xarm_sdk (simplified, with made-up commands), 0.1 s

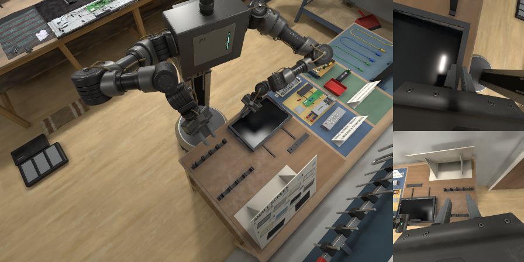R 546 -235 428, 58 27 -77, 41 -91 0, 34. L 360 99 79, 7 -49 -87, -96 -26 6, 13. Base. Camera 808 -392 1121, -41 16 -90, 43 90 -3
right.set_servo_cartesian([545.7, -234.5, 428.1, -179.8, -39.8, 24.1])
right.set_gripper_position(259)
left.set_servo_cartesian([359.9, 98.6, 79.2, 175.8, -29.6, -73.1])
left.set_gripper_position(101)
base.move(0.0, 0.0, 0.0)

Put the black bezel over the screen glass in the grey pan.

right.set_servo_cartesian([545.6, -234.1, 428.2, -179.8, -39.8, 24.2])
left.set_servo_cartesian([358.4, 95.8, 77.1, 176.3, -29.4, -73.4])
left.set_gripper_position(65)
